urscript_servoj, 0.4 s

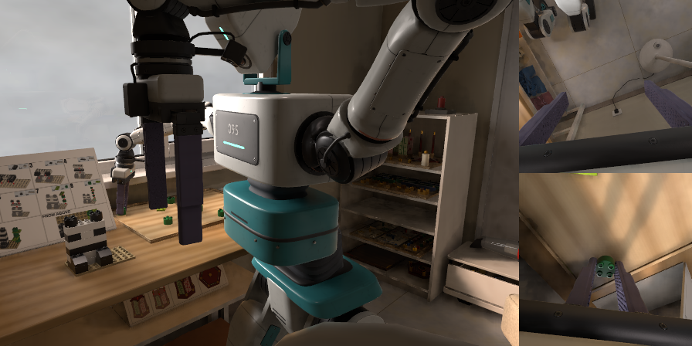R joints 78 102 -99 74 99 -63 -4, 276 -723 27, 12 -6 -99, 44 90 0, 30. L joints -18 132 42 114 -47 87 -135, 355 260 316, 0 0 -100, 0 100 0, 128. Torso joints 308. Base. Camera 475 699 467, -47 -85 -22, -87 49 0
servoj([1.3581, 1.7760, -1.7219, 1.2880, 1.7245, -1.0986, -0.0663]) # right
rq_move(195) # right
servoj([-0.3189, 2.3077, 0.7263, 1.9854, -0.8252, 1.5266, -2.3560]) # left
rq_move(0) # left
set_torso([0.308])
set_base([0.000, 0.000, 0.0000])

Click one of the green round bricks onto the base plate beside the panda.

servoj([1.4353, 1.8673, -1.6680, 1.4744, 1.6414, -1.2129, -0.0214]) # right
rq_move(255) # right
servoj([-0.3193, 2.3067, 0.7255, 1.9870, -0.8264, 1.5252, -2.3556]) # left
